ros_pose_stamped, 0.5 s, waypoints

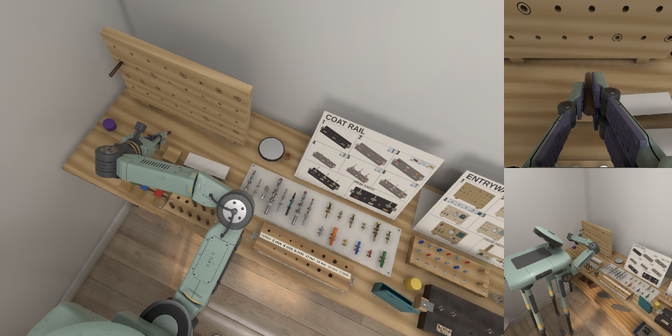R 699 335 196, 75 1 -66, 1 -100 0, 9. Base. Camera 358 -109 1100, 39 12 -92, 43 -90 7
pose: {position: {x: 0.6989, y: 0.3346, z: 0.1964}, orientation: {x: -0.911, y: -0.006, z: -0.413, w: 0.002}}
gripper: {position: 0.0086}
base: {forward: 0.0000, left: 0.0000, turn_left: 0.000}

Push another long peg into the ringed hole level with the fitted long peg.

pose: {position: {x: 0.7797, y: 0.4390, z: 0.2411}, orientation: {x: -0.745, y: -0.005, z: -0.667, w: 0.007}}
gripper: {position: 0.0000}
